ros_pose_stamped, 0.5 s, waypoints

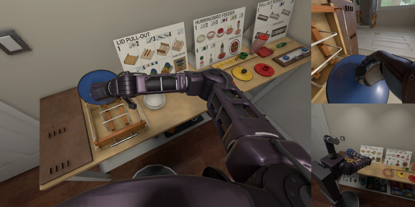R 458 182 207, 72 24 -65, -32 95 -1, 22, tips 12 21 104, 19 58 105, 4 54 105, -9 36 47, -18 35 43. Base. Head -5 58. Camera 121 -7 622, 53 -5 -85, -9 -100 0
pose: {position: {x: 0.4585, y: 0.1820, z: 0.2070}, orientation: {x: -0.151, y: 0.896, z: 0.064, w: 0.412}}
gripper: {position: 0.0224}
thumb: {thumb_x: 0.0121, thumb_y: 0.0210, thumb_z: 0.1043}
index: {index_x: 0.0195, index_y: 0.0575, index_z: 0.1050}
middle: {middle_x: 0.0042, middle_y: 0.0544, middle_z: 0.1053}
ring: {ring_x: -0.0089, ring_y: 0.0359, ring_z: 0.0471}
little: {little_x: -0.0183, little_y: 0.0348, little_z: 0.0429}
base: {forward: 0.0000, left: 0.0000, turn_left: 0.000}
head: {pan: -0.093, tilt: 1.006}

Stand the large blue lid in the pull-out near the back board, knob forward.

pose: {position: {x: 0.4635, y: 0.1821, z: 0.1464}, orientation: {x: -0.141, y: 0.896, z: 0.058, w: 0.416}}
gripper: {position: 0.0073}
thumb: {thumb_x: 0.0130, thumb_y: 0.0490, thumb_z: 0.0933}
index: {index_x: 0.0173, index_y: 0.0404, index_z: 0.0992}
middle: {middle_x: 0.0048, middle_y: 0.0437, middle_z: 0.0998}
ring: {ring_x: -0.0087, ring_y: 0.0357, ring_z: 0.0472}
little: {little_x: -0.0176, little_y: 0.0339, little_z: 0.0435}
base: {forward: -0.0002, left: -0.0002, turn_left: 0.000}
head: {pan: -0.096, tilt: 1.006}
